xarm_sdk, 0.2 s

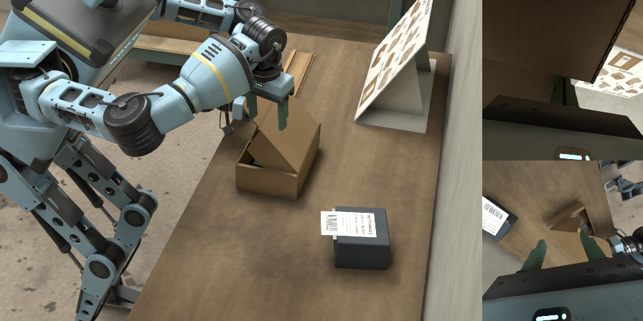R 577 -150 233, 3 12 -99, -95 31 1, 66. L 556 85 107, 100 6 -7, -7 100 -6, 3. Base. Camera 915 -1448 1119, -24 77 -60, 96 29 0
right.set_servo_cartesian([576.7, -149.7, 233.2, 179.4, 7.2, -108.0])
right.set_gripper_position(507)
left.set_servo_cartesian([555.5, 84.9, 107.0, -139.6, 84.6, -135.9])
left.set_gripper_position(21)
base.move(0.0, 0.0, 0.0)

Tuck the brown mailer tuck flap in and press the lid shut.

right.set_servo_cartesian([591.0, -111.3, 245.5, 179.8, 4.2, -92.5])
left.set_servo_cartesian([556.7, 85.4, 105.9, -145.0, 84.6, -140.9])
left.set_gripper_position(34)
base.move(0.0, 0.1, 0.0)
